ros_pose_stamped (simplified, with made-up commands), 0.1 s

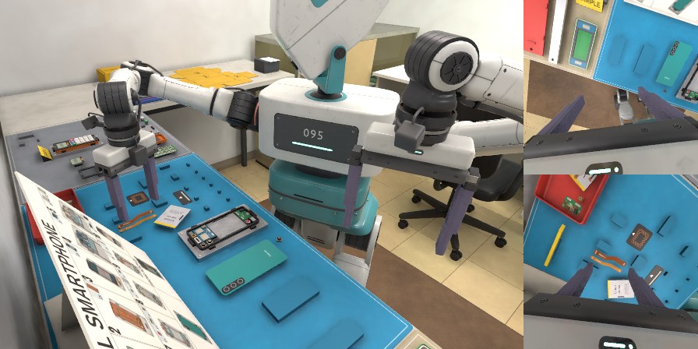R 402 -333 50, 0 0 -100, -100 6 -1, 83. L 393 213 171, 0 0 -100, 0 -100 0, 128. Base. Camera 840 198 514, -77 -37 -52, -44 90 0
right_pose: {position: {x: 0.4019, y: -0.3335, z: 0.0501}, orientation: {x: -0.685, y: 0.728, z: -0.003, w: 0.000}}
right_gripper: {position: 0.0833}
left_pose: {position: {x: 0.3932, y: 0.2134, z: 0.1713}, orientation: {x: 1.000, y: 0.001, z: 0.000, w: 0.000}}
left_gripper: {position: 0.1280}
base: {forward: 0.0000, left: 0.0000, turn_left: 0.000}

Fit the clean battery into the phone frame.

right_pose: {position: {x: 0.3804, y: -0.2946, z: 0.0497}, orientation: {x: -0.724, y: 0.690, z: 0.001, w: -0.002}}
left_pose: {position: {x: 0.3933, y: 0.2134, z: 0.1713}, orientation: {x: 1.000, y: 0.001, z: 0.001, w: 0.000}}
